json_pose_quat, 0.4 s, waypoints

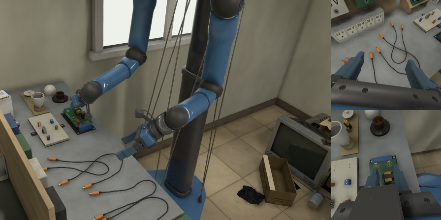R 407 -260 74, -6 -70 -71, -100 9 0, 34. L 481 198 170, 59 -50 -64, -72 -68 -13, 94. Base. Camera 1019 887 901, -61 -58 -54, -73 67 11
{"right": {"position": [0.407, -0.260, 0.074], "rotation": [0.281, 0.624, -0.683, 0.256], "gripper": 0.034}, "left": {"position": [0.481, 0.198, 0.170], "rotation": [0.111, 0.821, -0.383, 0.409], "gripper": 0.094}, "base": [0.000, 0.000, 0.000]}

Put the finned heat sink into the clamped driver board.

{"right": {"position": [0.480, -0.246, 0.080], "rotation": [0.246, 0.636, -0.697, 0.224], "gripper": 0.029}}
